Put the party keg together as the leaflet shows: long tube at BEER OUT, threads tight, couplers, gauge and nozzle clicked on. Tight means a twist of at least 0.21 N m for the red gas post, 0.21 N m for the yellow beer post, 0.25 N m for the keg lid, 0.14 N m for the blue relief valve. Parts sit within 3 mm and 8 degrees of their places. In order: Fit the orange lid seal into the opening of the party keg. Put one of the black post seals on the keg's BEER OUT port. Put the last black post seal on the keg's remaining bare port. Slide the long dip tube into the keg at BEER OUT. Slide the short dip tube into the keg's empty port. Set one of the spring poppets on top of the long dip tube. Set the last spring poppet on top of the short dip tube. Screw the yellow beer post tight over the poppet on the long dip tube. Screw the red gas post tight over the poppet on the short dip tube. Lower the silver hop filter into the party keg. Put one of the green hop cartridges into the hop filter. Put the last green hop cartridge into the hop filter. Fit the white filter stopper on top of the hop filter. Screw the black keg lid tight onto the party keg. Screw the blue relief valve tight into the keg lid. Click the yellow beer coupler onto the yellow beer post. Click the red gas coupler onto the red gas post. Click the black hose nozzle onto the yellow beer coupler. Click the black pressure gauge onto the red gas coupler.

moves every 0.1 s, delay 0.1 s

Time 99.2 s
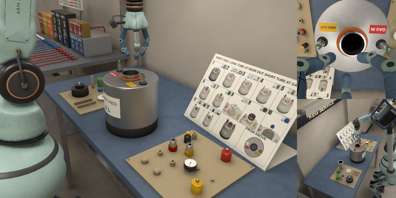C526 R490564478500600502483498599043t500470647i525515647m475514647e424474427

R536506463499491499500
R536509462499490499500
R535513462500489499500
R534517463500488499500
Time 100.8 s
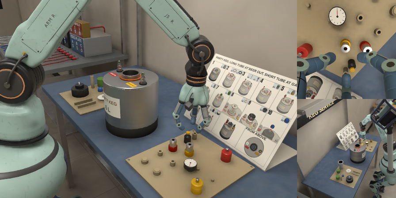C526 R536613429500600501434499575043t500470647i525515647m475514647e469495427

R500519500
R500509500
R500503500
hold
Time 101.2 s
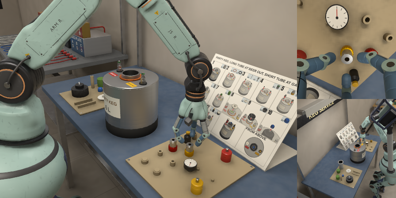C526 R536623428500600500434500575043t500470647i525515647m475514647e474499428

hold
R500501500500509500500
R499502500500519500500
R499502500500532500500
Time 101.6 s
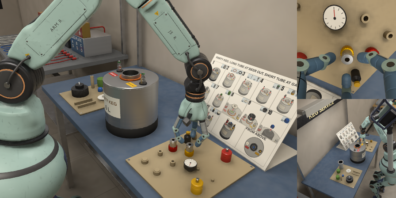C526 R536623428501600500442500581043t500470647i525515647m475514647e474499428

R499502500500542500500
R499502500500547500500
R500502500500548501500
R500502500500544501500
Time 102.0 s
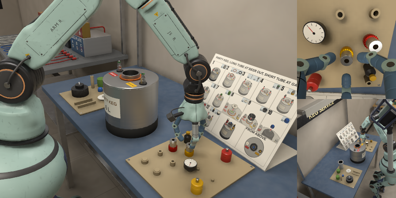C526 R536624428501600500500500600043t500470647i525515647m475514647e474499428

R500502500500538500500
R499501500500528500500
R499502500500518500500
R500506500500510500500
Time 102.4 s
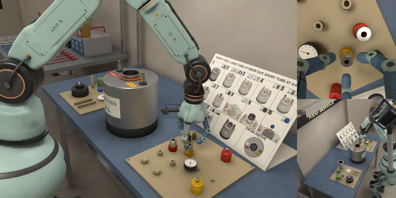C526 R536625428501600500549499587043t500470647i525515647m475514647e475500428

R500512501500505500500
R500517500
R500519500
R500516500
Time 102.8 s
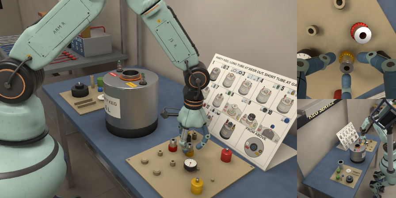C526 R536630428501600500555499583043t500470647i525515647m475514647e477502428

R500511500
hold
hold
R500500500
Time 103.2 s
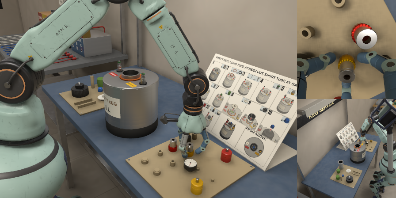C526 R536634428501600500555499583043t500470647i525515647m475514647e479505428

hold
Rt500509500i491495500m509495500
Rt500510500
Rt500509500
hold
Rt500504500i495497498m506497499
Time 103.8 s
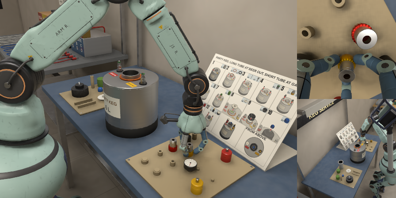C526 R536634428501600500555499583028t500479647i519511648m481511647e479505428

Rt500506499i493495497m508496498
Rt500507498i491494496m509495497
Rt500508496i489493494m510495495
Rt500509495i488493493m511494494
Rt500510494i486492492m512494493
hold
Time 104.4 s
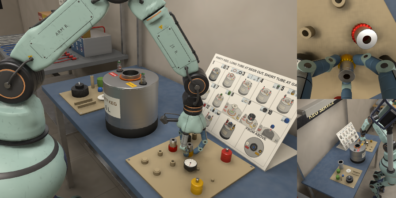C526 R536634428501600500555499583025t500480647i518510647m482510647e479505428

hold
hold
R500493500
R499485501
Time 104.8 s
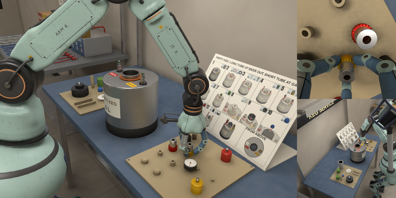C526 R536634428501600500555499583025t500480646i518511646m482510647e480505428

R493472506500499500500
R488462511500496500500
R483457516500486500500
R481455519500474500500
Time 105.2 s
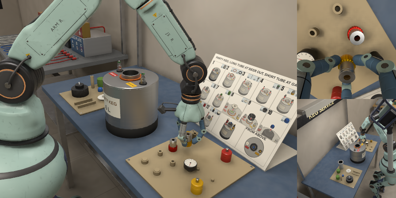C526 R533623431501600500553499585025t500480646i518511646m482510647e472498429

R479456520500462501500
R478457520500454501500
R480461519500450500500
R481464518500449500500
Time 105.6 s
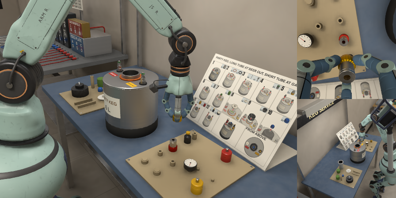C526 R524604439501600501503499600025t500480646i518511646m482510647e456486431

R481467518500449501500
R481468518500449501500
R481468518500449500500
R479467519500449500500
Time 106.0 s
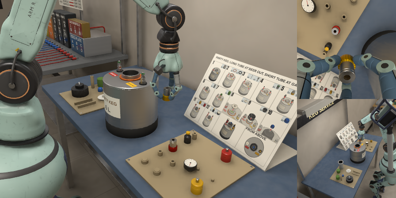C526 R515589447501600500432500573025t500480646i518511646m482510647e443479431

R477464521500449501500
R475463524500452501500
R474467525500463500500
R475473523501474500500
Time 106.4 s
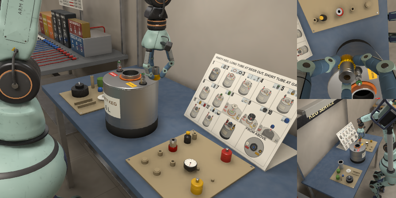C526 R505573456501600500400501506025t500480646i518511646m482510647e430475428

R480484519501484501500
R486497514500493501500
R492508507
R497513503
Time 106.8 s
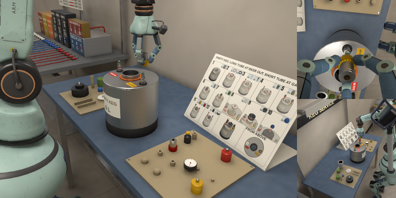C526 R496566464501600500402501479025t500480646i518511646m482510647e423473426

R500509501
R500503500
hold
hold
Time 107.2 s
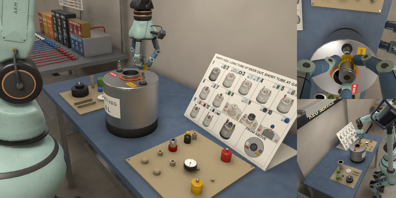C526 R495570465501600500402501479025t500480646i518511646m482510647e424474427

R500505499
R501510498
R501515499
R500517500
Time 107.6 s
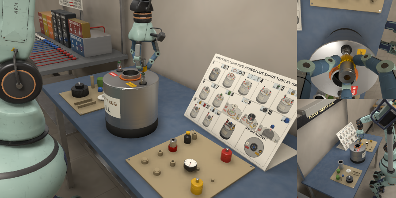C526 R495572465501600501402501480025t500480646i518511646m482510647e425474427

R500514500
R500510499
R500509499
R499509500
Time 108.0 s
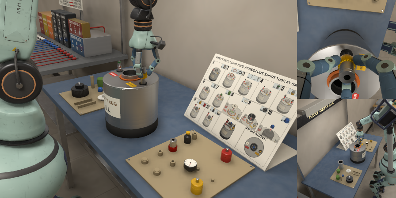C526 R495578465501600501402501480025t500480646i518511646m482510647e427474428

R500508500
R500507500
R500505500t500500501i498498500m502499500
Rt500500503i497497501m503497501
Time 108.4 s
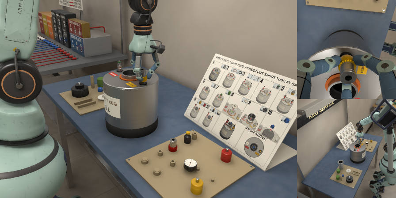C526 R495581465501600501402501480025t500481645i518511646m482511646e429475429

Rt500500503i496496500m504496500
Rt500504502i494495499m507495500
Rt500507499i493495498m509495498
Rt500509496i492495496m510495496
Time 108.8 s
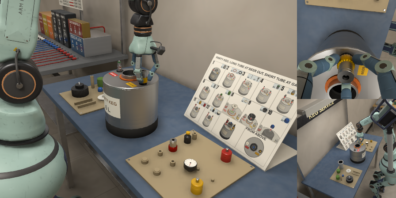C526 R495582465501600501402501480026t500478650i518510648m481510648e429475429

hold
hold
R500501500500504500500t500503496i499500498m502500497
R500500500500523500500t500505495i498500498
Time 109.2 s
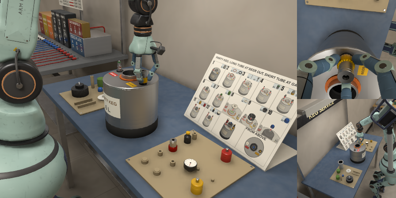C526 R495582465501600501402501480025t500479649i518509648m482510648e429475429

R500500499500543500500t500507493i497501496m502500496
R500500499500553500500t500509494i494500497m505497496
R499499499500554500500t500511495i493499497m507495496
R499499500500555501500t500511498i492498499m509492497
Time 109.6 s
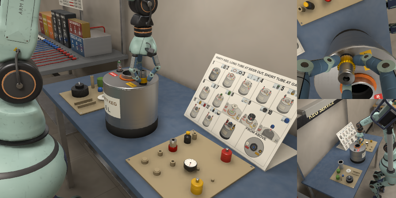C526 R495582465501600501406501533026t500480645i518511646m481512646e429475429

R499499500500555501500
R499499500500554500500
R499500500500555500500t500500501i499496500m505496500
R499500500500555501500t500499501i499493499m507493499
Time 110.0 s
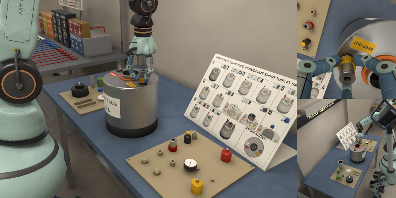C526 R495582464501600501461500592025t500481646i517512647m481512647e429475429

R499500500500555501500t500499501i499491498m509491497
R499501500500554501500t500501500i496491497m511488495
R499501499500554501500t500503499i494493496m512487493
R498501499499555501500t500506498i491496496m512486492
